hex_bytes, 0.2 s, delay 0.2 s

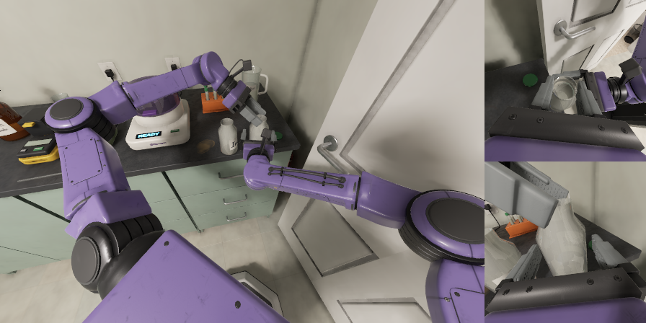R 60 398 473, 8 14 99, 100 0 -8, 94. L 56 321 469, 74 62 -25, -31 0 -95, 42. Camera 1357, 0 76 65, 100 0 0

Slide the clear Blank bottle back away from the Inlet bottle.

80880069B8027DD8040007A86DE7668F078E70EA87
